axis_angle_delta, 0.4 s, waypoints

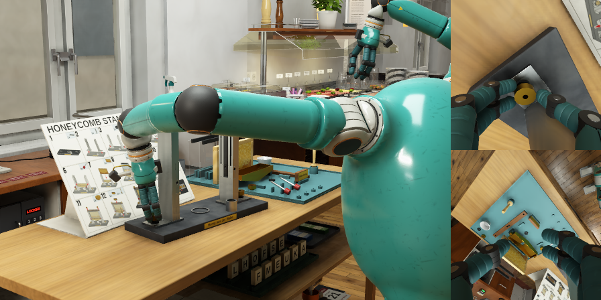R 428 -320 366, 26 15 -95, -90 40 -18, 38, tips 0 -28 145, 12 27 147, -12 27 147. L 421 465 54, 3 -23 -97, 84 -52 14, 23, tips 0 21 145, 12 -19 146, -12 -19 146. Base. Camera -743 1210 480, 75 -63 -19, -64 -77 0

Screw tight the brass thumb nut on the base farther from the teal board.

right position: 0.0 0.0 0.0; gripper: 3.8; thumb: 0.0 0.0 0.0; index: 0.0 0.0 0.0; middle: 0.0 0.0 0.0
left position: 0.0 0.1 0.0; rotation: -0.03 0.22 0.97 51.8; gripper: 2.0; thumb: 0.0 -0.1 0.1; index: 0.0 0.3 0.1; middle: 0.0 0.2 0.1
base: 0.0 0.0 0.0
